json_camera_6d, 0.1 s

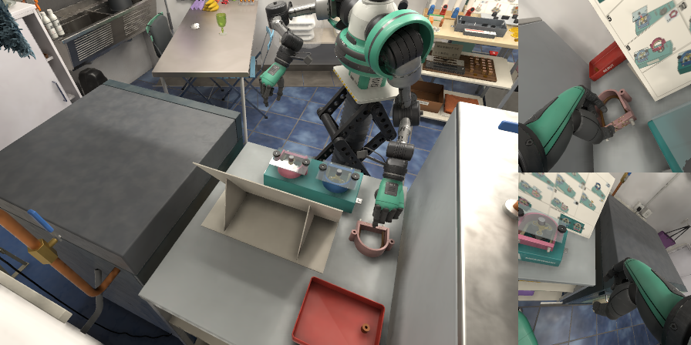R 53 -282 1138, 2 67 74, -76 49 -42, 29, tips 15 16 125, 15 77 126, 6 44 74, -10 40 66, -21 39 59. L 363 145 906, -2 78 63, 33 -59 74, 17, tips 15 -24 125, 15 -69 126, 7 -43 74, -10 -40 66, -21 -39 59. Base. Camera 834, -2 -68 -73
{"right": {"position": [0.053, -0.282, 1.138], "rotation": [0.645, 0.556, -0.524, -0.763, 0.488, -0.423], "gripper": 0.029, "thumb": [0.015, 0.016, 0.125], "index": [0.015, 0.077, 0.126], "middle": [0.006, 0.044, 0.074], "ring": [-0.010, 0.040, 0.066], "little": [-0.021, 0.039, 0.059]}, "left": {"position": [0.363, 0.145, 0.906], "rotation": [-0.944, -0.225, 0.240, 0.328, -0.590, 0.738], "gripper": 0.017, "thumb": [0.015, -0.024, 0.125], "index": [0.015, -0.069, 0.126], "middle": [0.007, -0.043, 0.074], "ring": [-0.010, -0.040, 0.066], "little": [-0.021, -0.039, 0.059]}, "base": [0.000, 0.000, 0.000]}

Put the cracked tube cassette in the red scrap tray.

{"right": {"position": [0.053, -0.282, 1.138], "rotation": [0.645, 0.555, -0.525, -0.764, 0.488, -0.422], "gripper": 0.029, "thumb": [0.015, 0.016, 0.125], "index": [0.015, 0.077, 0.125], "middle": [0.006, 0.044, 0.074], "ring": [-0.010, 0.040, 0.065], "little": [-0.021, 0.039, 0.059]}, "left": {"position": [0.365, 0.162, 0.923], "rotation": [-0.950, -0.213, 0.229, 0.312, -0.593, 0.742], "gripper": 0.017, "thumb": [0.015, -0.024, 0.125], "index": [0.016, -0.069, 0.126], "middle": [0.006, -0.044, 0.073], "ring": [-0.010, -0.040, 0.066], "little": [-0.021, -0.039, 0.059]}, "base": [0.000, 0.000, 0.000]}
